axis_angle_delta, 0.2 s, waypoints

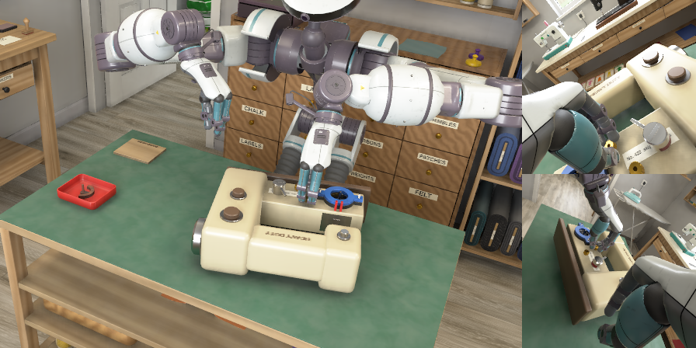R 687 -70 205, 0 0 -100, 46 89 0, 5, tips 22 40 153, 24 77 155, 9 54 93. L 730 214 123, 2 1 -100, -96 -27 -2, 8, tips 22 -44 153, 34 -72 154, 9 -73 155. Base. Camera 1873 537 874, -80 -31 -52, -41 91 8

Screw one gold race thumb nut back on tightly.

right position: 0.0 0.0 0.0; thumb: 0.0 0.0 0.0; middle: 0.0 0.0 0.0
left position: 0.0 0.0 1.7; rotation: 0.00 0.00 1.00 4.0; gripper: 0.0; thumb: 0.0 -0.8 -0.2; index: -0.1 0.3 -0.1; middle: 0.0 0.4 -0.2
base: 0.0 0.0 0.0
